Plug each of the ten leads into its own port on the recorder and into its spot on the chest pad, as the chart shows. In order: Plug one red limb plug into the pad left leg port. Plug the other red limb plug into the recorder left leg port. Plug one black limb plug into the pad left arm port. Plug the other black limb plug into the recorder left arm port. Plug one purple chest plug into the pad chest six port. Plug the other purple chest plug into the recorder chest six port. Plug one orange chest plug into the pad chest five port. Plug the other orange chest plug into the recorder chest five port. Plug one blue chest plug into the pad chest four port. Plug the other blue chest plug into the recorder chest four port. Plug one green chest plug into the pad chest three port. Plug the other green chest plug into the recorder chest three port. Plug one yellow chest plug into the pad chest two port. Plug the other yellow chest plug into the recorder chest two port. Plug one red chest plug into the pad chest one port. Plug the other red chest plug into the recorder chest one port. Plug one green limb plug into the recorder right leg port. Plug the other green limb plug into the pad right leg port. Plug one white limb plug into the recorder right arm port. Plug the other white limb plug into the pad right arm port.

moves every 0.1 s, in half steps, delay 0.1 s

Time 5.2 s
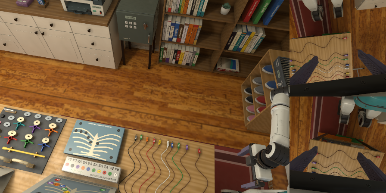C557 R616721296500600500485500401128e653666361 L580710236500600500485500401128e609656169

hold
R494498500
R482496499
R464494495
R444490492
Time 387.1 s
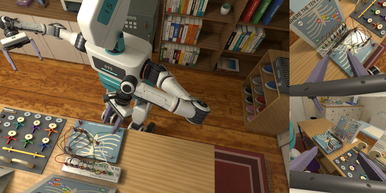C557 R344698428550544426417500444128e359711515 L462707340462587468436500577060e557669343

hold
hold
hold
hold
hold
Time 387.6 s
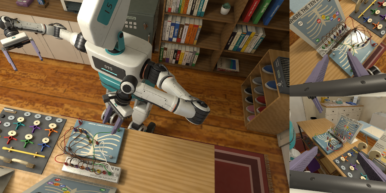C557 R344698428550544426417500444128e359711515 L462707340462587468436500577060e557669343

done
